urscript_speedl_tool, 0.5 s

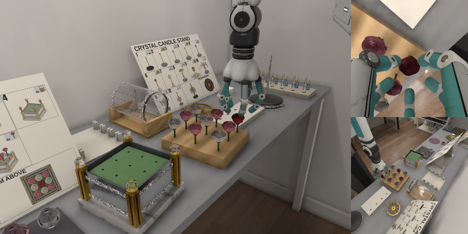R 183 307 742, 0 100 0, 56 0 -83, 54, tips 0 -35 147, 33 -11 147, 21 29 147, -20 28 147, -34 -11 147. Base. Camera 431, -1 41 91, 100 3 0

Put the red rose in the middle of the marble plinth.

speedl(in_tool([0.001, 0.000, 0.055, 0.00, 0.00, 0.00]), a=5)
rq_move(168)
set_thumb([0.000, 0.000, 0.000])
set_index([0.000, 0.000, 0.000])
set_middle([0.000, 0.000, 0.000])
set_ring([0.000, 0.000, 0.000])
set_little([0.000, 0.000, 0.000])
set_base([0.000, 0.000, 0.000])
